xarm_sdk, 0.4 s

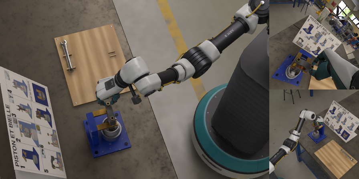R 697 -377 231, 0 0 -100, 81 -58 0, 7, tips 16 31 124, 15 60 125, 6 46 70, -10 41 62, -21 41 56. Base. Camera 1172 132 1751, -34 -28 -90, -67 74 3
arm.set_servo_cartesian([697.2, -376.8, 230.9, -179.9, 0.0, 54.5])
arm.set_gripper_position(60)
arm.move_thumb(16.0, 31.2, 124.3)
arm.move_index(15.5, 60.4, 125.4)
arm.move_middle(6.2, 45.5, 69.7)
arm.move_ring(-10.1, 40.6, 62.1)
arm.move_little(-21.2, 40.9, 56.1)
base.move(0.0, 0.0, 0.0)

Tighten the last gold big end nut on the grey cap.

arm.set_servo_cartesian([697.3, -376.7, 231.0, -179.8, 0.0, 54.5])
arm.set_gripper_position(14)
arm.move_thumb(2.3, 35.8, 123.8)
arm.move_index(28.0, 56.8, 124.9)
arm.move_middle(6.2, 45.4, 68.8)
arm.move_ring(-10.1, 40.6, 62.0)
arm.move_little(-20.7, 40.9, 56.3)
